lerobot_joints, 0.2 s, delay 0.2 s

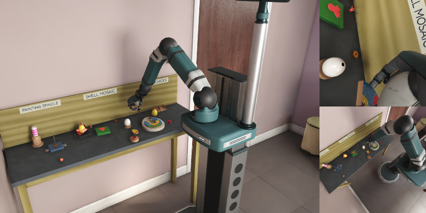R joints 82 46 104 -12 -34, 141 -604 125, -31 -22 -93, 57 -82 0, 24, tips 15 20 124, 15 73 125, 7 44 64. Torso joints 719. Base. Camera 900 924 924, -48 -77 -42, -85 53 0
{"j1.pos": 81.7, "j2.pos": 45.9, "j3.pos": 104.1, "j4.pos": -12.3, "j5.pos": -34.1, "grip.pos": 24, "thumb_x.pos": 15.1, "thumb_y.pos": 20.1, "thumb_z.pos": 124.3, "index_x.pos": 14.9, "index_y.pos": 72.9, "index_z.pos": 125.4, "middle_x.pos": 6.5, "middle_y.pos": 44.3, "middle_z.pos": 64.4, "t1.pos": 718.8, "forward.pos": 0.0, "left.pos": 0.0, "turn_left.pos": 0.0}

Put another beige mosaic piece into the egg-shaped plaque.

{"j1.pos": 86.9, "j2.pos": 51.1, "j3.pos": 105.5, "j4.pos": -19.0, "j5.pos": -35.1, "grip.pos": 9, "thumb_x.pos": 15.2, "thumb_y.pos": 26.0, "thumb_z.pos": 123.3, "index_x.pos": 16.2, "index_y.pos": 66.9, "index_z.pos": 124.6, "middle_x.pos": 6.6, "middle_y.pos": 44.3, "middle_z.pos": 64.4, "t1.pos": 718.9, "forward.pos": 0.1, "left.pos": 0.0, "turn_left.pos": 0.0}
